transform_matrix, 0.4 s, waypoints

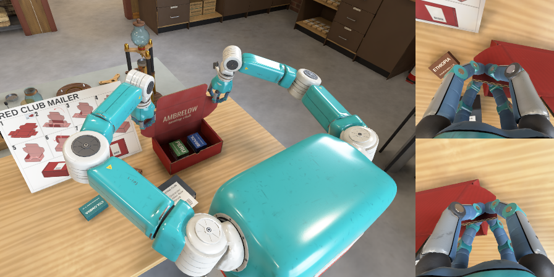R 572 -144 192, 22 6 -97, -83 -52 -22, 1, tips 0 -7 122, 8 0 122, 0 8 122, -8 0 123. L 576 174 191, 21 -7 -97, 80 -56 21, 2, tips 0 8 122, 8 0 123, 0 -7 122, -7 0 123. Base. Camera -119 420 861, 55 -43 -71, -55 -83 8
right matrix: 0.518 -0.826 0.225 0.572 -0.853 -0.518 0.064 -0.144 0.064 -0.225 -0.972 0.192; gripper: 0.001; thumb: 0.000 -0.007 0.122; index: 0.008 0.000 0.122; middle: 0.000 0.008 0.122; ring: -0.008 0.000 0.123
left matrix: 0.562 0.799 0.213 0.576 0.824 -0.562 -0.067 0.174 0.066 0.213 -0.975 0.191; gripper: 0.002; thumb: 0.000 0.008 0.122; index: 0.008 0.000 0.123; middle: 0.000 -0.007 0.122; ring: -0.007 0.000 0.123
base: 0.000 0.000 0.000

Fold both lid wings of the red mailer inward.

right matrix: 0.047 -0.974 0.223 0.544 -0.999 -0.044 0.017 -0.132 -0.007 -0.224 -0.975 0.190; gripper: 0.000; thumb: 0.000 0.011 0.109; index: -0.020 0.000 0.100; middle: 0.000 -0.020 0.099; ring: 0.021 0.000 0.100
left matrix: 0.101 0.970 0.222 0.547 0.995 -0.100 -0.014 0.164 0.008 0.222 -0.975 0.189; gripper: 0.000; thumb: 0.000 -0.009 0.110; index: -0.023 0.000 0.098; middle: 0.000 0.020 0.099; ring: 0.024 -0.001 0.097
